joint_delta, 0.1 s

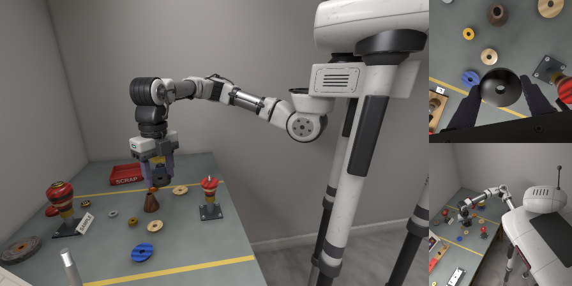R joints 7 106 -84 107 -73 91 -69, 553 351 163, 0 0 -100, -18 -98 0, 57. Torso joints 637. Base. Camera 192 670 421, 48 -81 -33, -87 -50 -2

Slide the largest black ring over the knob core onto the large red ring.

R569505535606524495542490 B500500500
